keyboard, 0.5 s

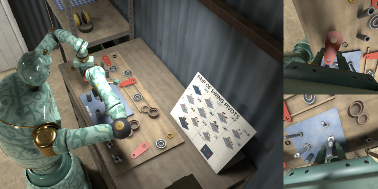R -203 1091 905, 11 99 5, 38 1 -93, 31. L -338 1118 1137, 0 100 0, 100 0 9, 41. Base. Camera 1233, -1 75 66, 100 1 0

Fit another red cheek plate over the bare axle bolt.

R> d66 f7 s87 k2 q9 j2 z28 L> d42 r25 s34 q45 x10
